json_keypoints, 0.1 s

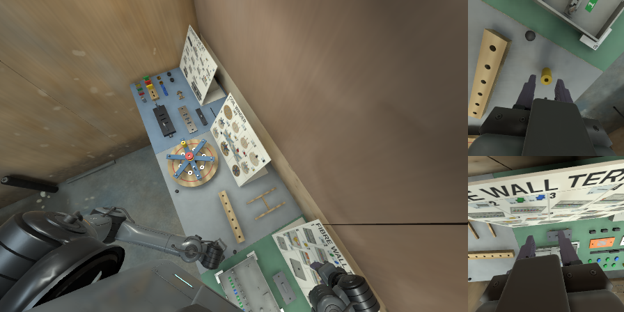R 220 -324 227, 0 0 -100, -50 -87 0, 46. L 84 48 62, 0 0 -100, -96 29 0, 40. Base. Head 29 68. Camera 210 28 968, 33 18 -93, 48 -88 0
{"right": {"points": [219.5, -324.2, 347.3, 236.3, -295.7, 227.3, 203.4, -352.8, 227.3]}, "left": {"points": [84.1, 48.3, 182.0, 55.4, 56.8, 62.0, 112.6, 39.7, 62.0]}, "base": [0.0, 0.0, 0.000], "head": [0.504, 1.185]}

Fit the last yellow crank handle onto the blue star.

{"right": {"points": [219.7, -324.4, 347.4, 236.4, -295.9, 227.5, 203.5, -353.0, 227.4]}, "left": {"points": [83.2, 47.8, 176.0, 54.5, 56.3, 56.0, 111.7, 39.2, 56.0]}, "head": [0.502, 1.185]}
